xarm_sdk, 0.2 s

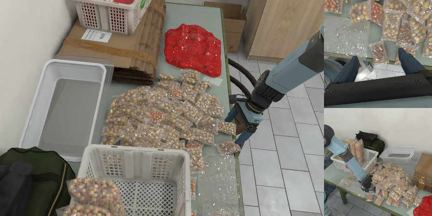R 625 -71 117, 16 29 -94, 88 -47 1, 94. Camera 306 596 936, 50 -47 -73, -64 -77 5
arm.set_servo_cartesian([624.9, -70.5, 116.6, 179.5, -19.5, 62.3])
arm.set_gripper_position(850)

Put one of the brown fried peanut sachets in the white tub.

arm.set_servo_cartesian([622.6, -76.3, 115.2, 179.8, -19.9, 62.1])
